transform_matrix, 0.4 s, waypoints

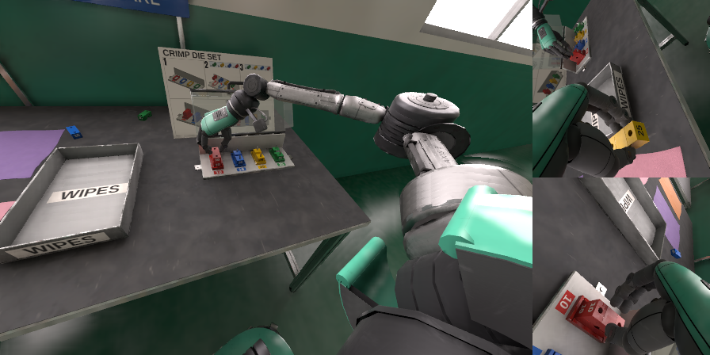R 611 -241 75, 25 -6 -97, 28 96 1, 19, tips 16 29 124, 24 64 126, 7 63 125, -10 41 60, -22 40 54. L 468 301 134, 26 -2 -97, 9 100 0, 17, tips 14 -30 124, 24 -61 125, 7 -63 125, -11 -43 56, -22 -42 51. Base. Head -37 33. Camera 172 -54 407, 52 -51 -68, -59 -79 14
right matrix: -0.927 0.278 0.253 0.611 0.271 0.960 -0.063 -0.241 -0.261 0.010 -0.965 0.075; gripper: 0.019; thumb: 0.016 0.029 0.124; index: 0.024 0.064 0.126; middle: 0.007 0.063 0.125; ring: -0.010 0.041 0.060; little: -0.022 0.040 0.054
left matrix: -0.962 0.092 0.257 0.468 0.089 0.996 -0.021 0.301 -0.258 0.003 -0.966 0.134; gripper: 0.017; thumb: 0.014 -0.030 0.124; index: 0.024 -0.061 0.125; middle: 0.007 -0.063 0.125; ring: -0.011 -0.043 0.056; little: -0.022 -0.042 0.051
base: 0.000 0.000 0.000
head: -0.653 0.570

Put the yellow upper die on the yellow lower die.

right matrix: -0.926 0.279 0.253 0.592 0.272 0.960 -0.063 -0.238 -0.261 0.011 -0.965 0.088; gripper: 0.042; thumb: 0.015 0.016 0.124; index: 0.024 0.078 0.126; middle: 0.006 0.078 0.125; ring: -0.010 0.040 0.065; little: -0.021 0.039 0.060
left matrix: -0.962 0.092 0.258 0.468 0.089 0.996 -0.021 0.301 -0.259 0.003 -0.966 0.135; gripper: 0.002; thumb: 0.019 -0.067 0.106; index: 0.021 -0.042 0.117; middle: 0.005 -0.045 0.116; ring: -0.011 -0.044 0.055; little: -0.021 -0.041 0.052
